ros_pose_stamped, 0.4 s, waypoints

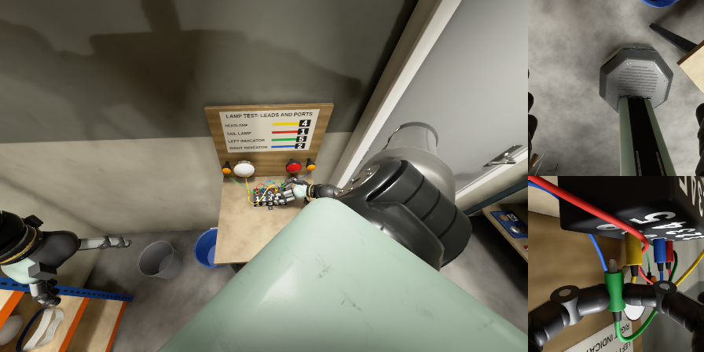R 410 -459 915, 86 25 -44, -28 96 -1, 7, tips 0 -13 128, 23 76 146, 0 11 130, -23 76 145. L 451 178 1184, 0 0 -100, 0 -100 0, 126, tips 0 76 145, 23 -74 147, 0 -74 147, -23 -74 147. Base. Head -43 52. Camera 108 -54 1634, 45 -43 -79, -69 -73 0
right_pose: {position: {x: 0.4102, y: -0.4594, z: 0.9152}, orientation: {x: -0.125, y: 0.841, z: 0.071, w: 0.522}}
right_gripper: {position: 0.0071}
right_thumb: {thumb_x: 0.0000, thumb_y: -0.0133, thumb_z: 0.1283}
right_index: {index_x: 0.0230, index_y: 0.0763, index_z: 0.1459}
right_middle: {middle_x: 0.0000, middle_y: 0.0114, middle_z: 0.1303}
right_ring: {ring_x: -0.0230, ring_y: 0.0762, ring_z: 0.1455}
left_pose: {position: {x: 0.4506, y: 0.1784, z: 1.1838}, orientation: {x: -1.000, y: 0.000, z: 0.001, w: 0.001}}
left_gripper: {position: 0.1261}
left_thumb: {thumb_x: 0.0000, thumb_y: 0.0758, thumb_z: 0.1449}
left_index: {index_x: 0.0230, index_y: -0.0741, index_z: 0.1465}
left_middle: {middle_x: 0.0000, middle_y: -0.0741, middle_z: 0.1465}
left_ring: {ring_x: -0.0230, ring_y: -0.0741, ring_z: 0.1465}
base: {forward: 0.0000, left: 0.0000, turn_left: 0.000}
head: {pan: -0.758, tilt: 0.902}

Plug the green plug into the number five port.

right_pose: {position: {x: 0.4091, y: -0.4597, z: 0.9100}, orientation: {x: -0.124, y: 0.841, z: 0.068, w: 0.522}}
right_gripper: {position: 0.0000}
right_thumb: {thumb_x: 0.0000, thumb_y: -0.0062, thumb_z: 0.1241}
right_index: {index_x: 0.0230, index_y: 0.0763, index_z: 0.1449}
right_middle: {middle_x: 0.0000, middle_y: -0.0015, middle_z: 0.1231}
right_ring: {ring_x: -0.0230, ring_y: 0.0772, ring_z: 0.1454}
left_pose: {position: {x: 0.4506, y: 0.1787, z: 1.1837}, orientation: {x: -1.000, y: 0.000, z: 0.001, w: 0.000}}
base: {forward: 0.0000, left: 0.0000, turn_left: 0.001}
